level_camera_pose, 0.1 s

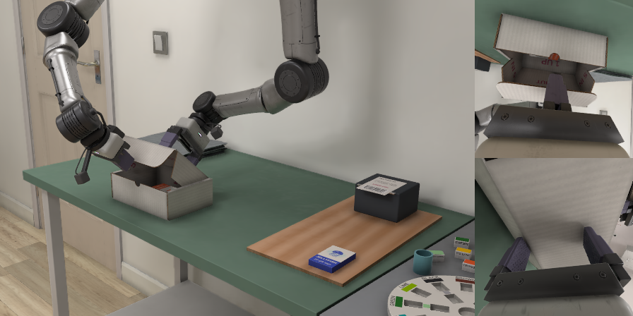R -162 429 1470, -51 66 -55, -45 -75 -49, 94. L -270 407 1353, 48 70 52, -73 0 68, 0. Base. Camera 1339, 0 28 96, 100 -1 0
R460607617449566445455425451094 L432602588548570552427500568000 B500500500

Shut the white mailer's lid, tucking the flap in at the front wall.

R459607617450567446454426451094 L435606591545576548427500568000
